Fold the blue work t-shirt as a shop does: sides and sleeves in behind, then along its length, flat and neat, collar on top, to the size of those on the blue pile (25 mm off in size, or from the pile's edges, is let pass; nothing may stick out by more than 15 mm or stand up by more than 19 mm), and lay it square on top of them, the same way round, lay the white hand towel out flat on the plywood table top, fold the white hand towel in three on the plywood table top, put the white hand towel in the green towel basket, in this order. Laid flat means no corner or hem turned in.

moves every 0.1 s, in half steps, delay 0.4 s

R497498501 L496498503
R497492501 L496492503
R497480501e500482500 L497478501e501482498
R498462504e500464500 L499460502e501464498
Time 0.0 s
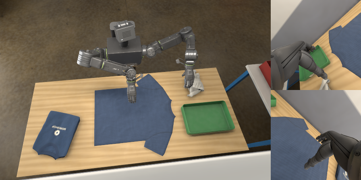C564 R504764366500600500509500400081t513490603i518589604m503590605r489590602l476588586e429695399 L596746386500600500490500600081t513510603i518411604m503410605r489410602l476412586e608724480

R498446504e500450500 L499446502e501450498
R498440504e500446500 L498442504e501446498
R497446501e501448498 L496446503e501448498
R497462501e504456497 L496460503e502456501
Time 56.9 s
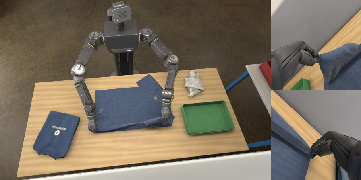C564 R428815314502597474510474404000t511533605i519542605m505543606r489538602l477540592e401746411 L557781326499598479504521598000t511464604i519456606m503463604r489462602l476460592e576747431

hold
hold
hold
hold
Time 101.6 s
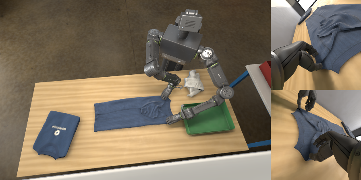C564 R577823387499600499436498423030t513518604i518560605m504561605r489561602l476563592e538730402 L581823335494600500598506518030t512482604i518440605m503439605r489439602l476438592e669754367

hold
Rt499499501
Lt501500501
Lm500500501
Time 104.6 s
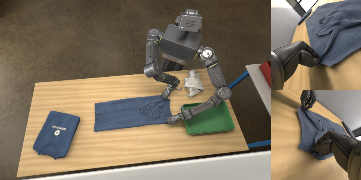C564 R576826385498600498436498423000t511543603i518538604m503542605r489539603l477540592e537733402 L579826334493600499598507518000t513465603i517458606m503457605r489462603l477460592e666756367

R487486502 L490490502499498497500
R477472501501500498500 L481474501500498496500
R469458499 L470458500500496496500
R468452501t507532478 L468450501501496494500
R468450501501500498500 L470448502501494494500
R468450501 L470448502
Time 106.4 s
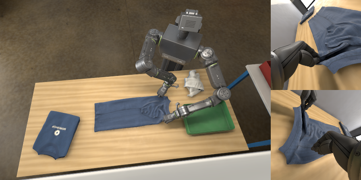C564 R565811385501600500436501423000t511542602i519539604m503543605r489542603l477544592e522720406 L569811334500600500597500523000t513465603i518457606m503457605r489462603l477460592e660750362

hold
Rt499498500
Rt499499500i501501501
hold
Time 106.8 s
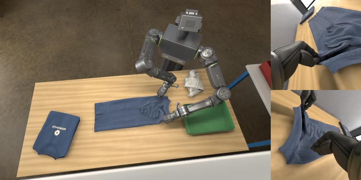C564 R565811385501600500436501423000t511541602i519540605m502543606r489542603l477544592e522720406 L569811334500600500597500523000t513465603i518457606m503457605r489462603l477460592e660750362

hold
R510506503t499497500i501504501m499502500r500503500l499502500 L509512505
R521512507t498486502i502512504m499511502r500507500l499509501 L520526504499502502500
R529516509t498475502i502523504m499521503r499520500l499518501e532512490 L529538504501504503500
R534516509t500474502i501522502m501520501r500517500l500519500e540508489 L532540503501504503500
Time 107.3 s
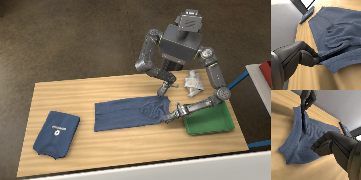C564 R565811385501600500436501423000t511541602i520539604m502542605r489542603l477544592e521720406 L569811334500600500597500523000t513465603i518457606m503457605r489462603l477460592e660750362

R534518509t501483500i499515500m501514499r501516499l501511499e541512490 L532542503499504502500
R532518508t502492500i499510499m501506498l501507499e539512491 L531542505498504504500
R531518510i498503498l501505499e533514493 L531542505498504504500
R529516509i498501498m501500499e535512494 L529538504499504502500
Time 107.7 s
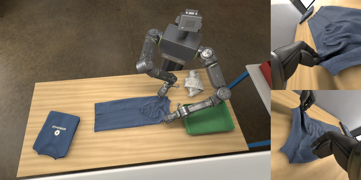C564 R569813386501600500436500423027t509520604i522559608m501561608r489558603l476560593e526722404 L573816334498600500598502521000t513465603i518457606m503457605r489462603l477460592e662752364

R521510507 L520526504
Ri499500500 L512512504500502500500
Rt501501500
Rt502501501i499499500
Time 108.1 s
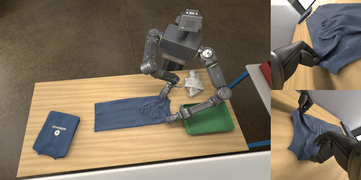C564 R574816386501600500436500423042t511512604i520566606m502566606r490566602l477567592e533724403 L577822334497600500598503519000t513465603i518457606m503457605r489462603l477460592e666754366

hold
hold
R499508502499510502500e514506499
R498516499498522504500e531506496
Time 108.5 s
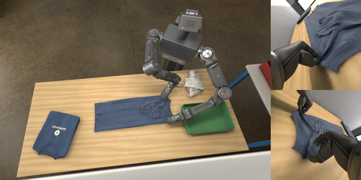C564 R576817387501600500436500423041t511512604i519566606m503566605r490566602l477568592e534724403 L579825334497600500598503518000t513465603i518457606m503457605r489462603l477460592e666755366

R496522498495530504500e540510496
R496522498495532504500e542508497 L499498502
R496524498496534503500e539510498
R496522498496532503500e537510499
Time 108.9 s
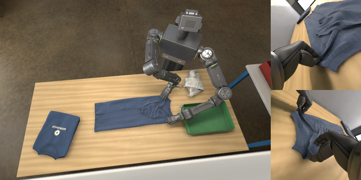C564 R576818387500600500432500426040t513513605i518565606m503566605r490566602l477568592e536725402 L579825334497600500598503518000t513465603i518457606m503457605r489462603l477460592e666755366

R497520501498522504500
R499518502499512502500
R499514502
R499514502
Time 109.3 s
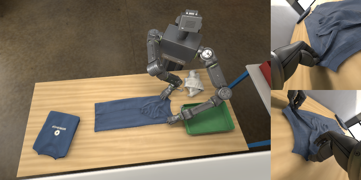C564 R575822386498600498419497441040t513513605i518565606m503566605r490566602l477568592e543726402 L579825334497600500598503518000t513465603i518457606m503457605r489462603l477460592e666755366

R499514502
R499514502
hold
hold
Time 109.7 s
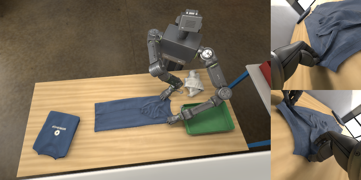C564 R575825386497600498416496445040t513513605i518565606m503566605r490566602l477568592e545729402 L579825334497600500598503518000t513465603i518457606m503457605r489462603l477460592e666755366

R498506504
hold
Rt499500500
hold
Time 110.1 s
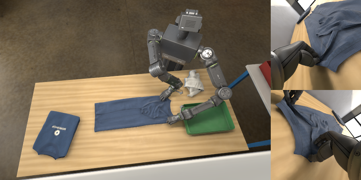C564 R575826386497600498416496445040t513513605i518565606m503566605r490566602l477568592e545730402 L579825334497600500598503518000t513465603i518457606m503457605r489462603l477460592e666755366

Rt500505500i500495500m500495500r500495500l500495500
hold
R496506503i500494500l500495500
R497506501t500505500i500494500m500495500r500496500l500495500
R497506501t500505500i500494500m500495500r500496500l500495500
R497506501i500493499m500495500r500496500l500495500
R496508503t500506499i500493499m500495500r500496500l500495500
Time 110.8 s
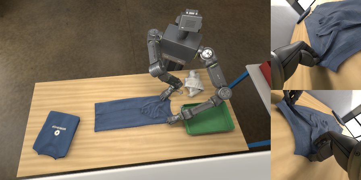C564 R575826386497600497416496445034t513515605i518562606m503562605r490561602l477563592e545730402 L579825334497600500598503518000t513465603i518457606m503457605r489462603l477460592e666755366

R496506503t500506500i500493500m500495500r500496500l500495500e491510500
R496506503m500495500r500496500l500495500
R496506503t500505500i500494500m500495500r500496500l500495500
Rt500505500i500498499m500495500r500496500l500495500
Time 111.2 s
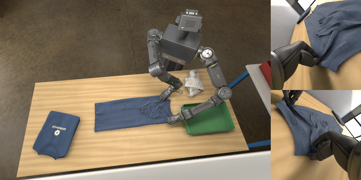C564 R574826385496600497416495445024t513520605i518557605m503557605r490556602l477556592e545730402 L579825334497600500598503518000t513465603i518457606m503457605r489462603l477460592e666755366

R498508504t500506499m500495500r500496500l500495500
R498508504t499506500m500495500r500496500l500495500
R496506503t499506500m500499500r500496500l500495500
Rt499506500i500501501r500496500l500495500
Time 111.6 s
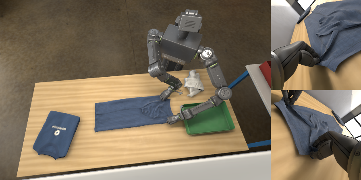C564 R574826385496600497416495445017t513524605i518554606m503553605r490552602l477551592e544730402 L579825334497600500598503518000t513465603i518457606m503457605r489462603l477460592e666755366

Rt499508499i500501500m500501500r500496500l500495500
Rt499509499r500495500l500495500
Rr500495500
Rt500510497i499498500m500498500r500503500l500502500
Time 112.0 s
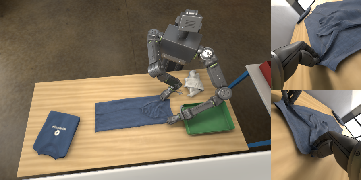C564 R574826385496600497416496445012t513528606i518553605m503552605r490547602l476545592e543730402 L579825334497600500598503518000t513465603i518457606m503457605r489462603l477460592e666755366

Rt502523489i499489497m501494498r500503499l501508500
Rt504535479i499482493m501490496
Rt505534477i499481492m501489496
hold
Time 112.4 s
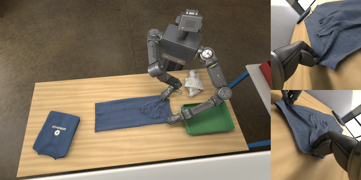C564 R574826385497600498416496445005t513535605i518553605m503552605r490546603l476542592e543730402 L579825334497600500598503518000t513465603i518457606m503457605r489462603l477460592e666755366

hold
R498506504
hold
hold
